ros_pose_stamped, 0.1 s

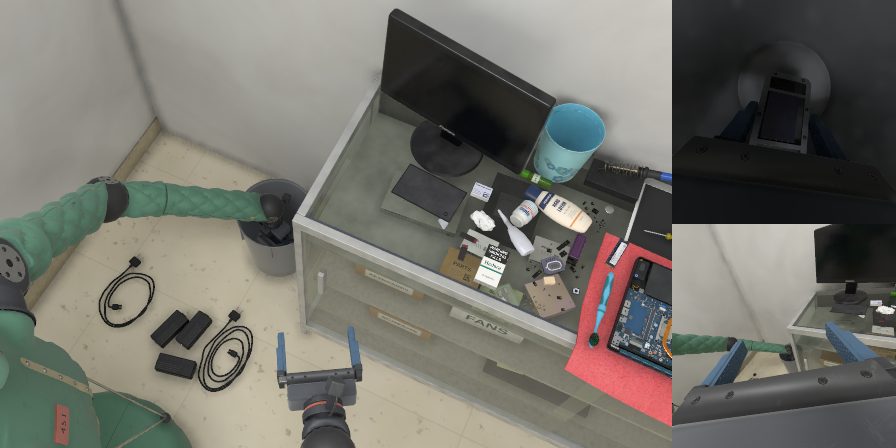R 612 -60 983, 23 95 -19, 97 -24 -1, 110. L 690 587 107, 7 3 -100, 46 -89 1, 71. Camera 492 -436 2156, 17 43 -88, 94 -33 2
right_pose: {position: {x: 0.6118, y: -0.0604, z: 0.9829}, orientation: {x: -0.609, y: -0.475, z: -0.498, w: 0.396}}
right_gripper: {position: 0.1100}
left_pose: {position: {x: 0.6902, y: 0.5873, z: 0.1067}, orientation: {x: -0.971, y: -0.238, z: -0.036, w: 0.006}}
left_gripper: {position: 0.0711}

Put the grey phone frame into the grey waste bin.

right_pose: {position: {x: 0.6117, y: -0.0602, z: 0.9830}, orientation: {x: -0.608, y: -0.475, z: -0.498, w: 0.395}}
left_pose: {position: {x: 0.6904, y: 0.5875, z: 0.0794}, orientation: {x: -0.971, y: -0.238, z: -0.038, w: 0.009}}
left_gripper: {position: 0.0611}
